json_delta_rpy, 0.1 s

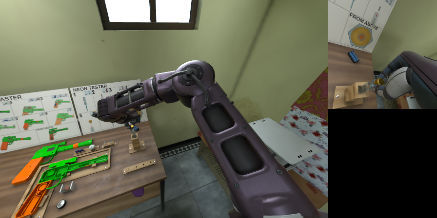R 526 76 175, 0 -1 -100, 89 -45 1, 5, tips 12 27 104, 13 51 105, 5 37 53, -8 36 47, -18 35 42. Base. Camera 137 -15 560, 79 -13 -61, -16 -99 0

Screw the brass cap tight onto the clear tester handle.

{"arm": {"grip": 0.07, "thumb": {"thumb_x": 0.1, "thumb_y": -2.2, "thumb_z": 0.1}, "index": {"index_x": -0.9, "index_y": 2.3, "index_z": 0.2}}}
